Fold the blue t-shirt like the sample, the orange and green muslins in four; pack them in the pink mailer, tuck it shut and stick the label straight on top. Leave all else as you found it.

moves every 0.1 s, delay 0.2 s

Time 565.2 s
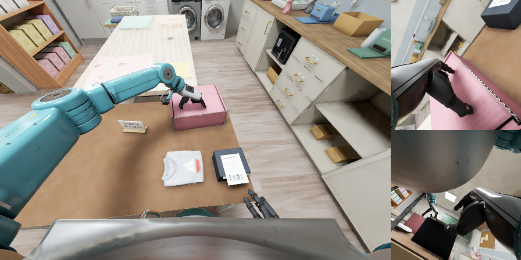C554 R545621268454520586497402521028t515517624i515577625m506544575e620587231 L498615366498598521400500492068t516508622i516394624m506456574e428559304 E500554

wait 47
Rt500497501i500504501m500500504
Rt500488501i501513501m499505522
Rt500478500i504521500m498528543
Rt500475498i504520499m499551544
Rt500481498i504513499m499552528
Ri503509498m499535509
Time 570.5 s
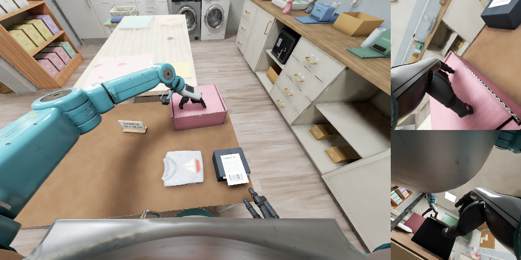C554 R545621268454520586497402521069t515498625i518597626m505566617e620587231 L498615366498598521400500492068t516508622i516394624m506456574e428559304 E500554

Rm500519501
hold
hold
hold
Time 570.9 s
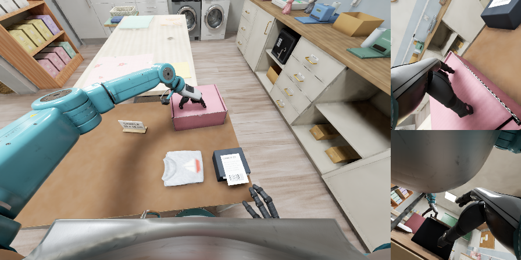C554 R545621268454520586497402521096t515488623i521603625m504605626e620587231 L498615366498598521400500492068t516508622i516394624m506456574e428559304 E500554

hold
R500501501501500500500t500510501i500496500m500495499 L500503496
R499503502502500500500t500516501i500490500m500489499 L501503493
R499503503503500500500t500516501i500491500m500488500 L501503492
R499503502t500513500i500494498m500487500 L501502492
